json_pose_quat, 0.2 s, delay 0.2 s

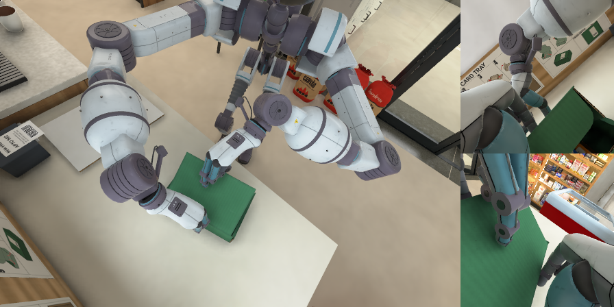R 864 -13 68, -6 6 -100, 14 99 5, 31, tips 21 23 153, 22 94 155, 9 54 93. L 746 10 141, 34 -4 -94, -84 44 -32, 32, tips 21 -21 153, 21 -93 155, 8 -54 92. Base. Camera 1017 53 740, -52 -4 -85, -33 93 16
{"right": {"position": [0.864, -0.013, 0.068], "rotation": [0.034, -0.069, -0.997, -0.026], "gripper": 0.031, "thumb": [0.021, 0.023, 0.153], "index": [0.022, 0.094, 0.155], "middle": [0.009, 0.054, 0.093]}, "left": {"position": [0.746, 0.010, 0.141], "rotation": [0.139, -0.518, 0.837, -0.108], "gripper": 0.032, "thumb": [0.021, -0.021, 0.153], "index": [0.021, -0.093, 0.155], "middle": [0.008, -0.054, 0.092]}, "base": [0.000, 0.000, 0.000]}

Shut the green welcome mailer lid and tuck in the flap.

{"right": {"position": [0.864, -0.013, 0.067], "rotation": [0.034, -0.070, -0.997, -0.026], "gripper": 0.030, "thumb": [0.021, 0.024, 0.153], "index": [0.022, 0.093, 0.155]}, "left": {"position": [0.739, 0.012, 0.119], "rotation": [0.161, -0.514, 0.833, -0.129], "gripper": 0.017, "thumb": [0.022, -0.025, 0.153], "index": [0.021, -0.093, 0.154]}}
